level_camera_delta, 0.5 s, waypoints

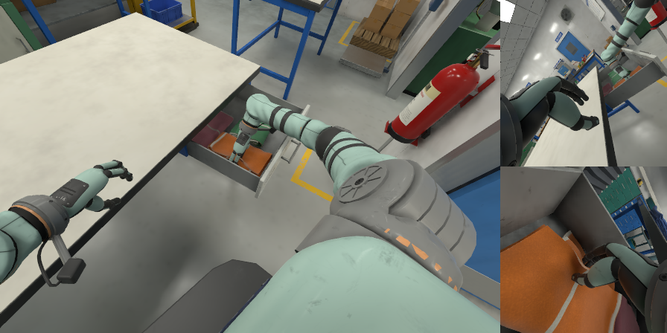R 36 637 465, -3 99 11, -52 8 -85, 26, tips 16 33 105, 18 71 105, 4 71 105. L -205 387 186, 12 91 41, -27 42 -86, 35, tips 13 -15 105, 17 -63 106, 3 -63 106. Base. Head -43 49. Camera 1308, 10 83 55, 99 -12 0

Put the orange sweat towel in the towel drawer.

R500501500500500500511t499500500i499506501m500516499 L500500500500500500501t500500500i500500500m500500500 B500500500 E500500
